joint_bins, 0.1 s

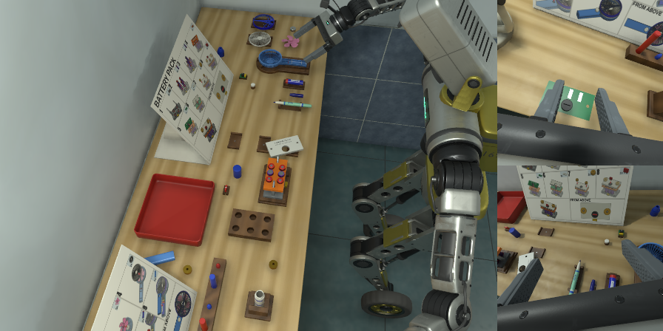R joints -47 87 54 129 -106 43 22, 458 -299 231, 76 30 -57, 37 -93 0, 110. L joints -6 63 39 65 -102 65 -37, 408 707 118, 73 8 -68, 12 -99 1, 44. Torso joints 383. Base. Camera 428 859 1224, 10 -55 -83, -99 -17 -1

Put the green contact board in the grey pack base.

128 128 128 128 128 128 128 255 129 128 127 126 127 126 129 103 128 128 128 128
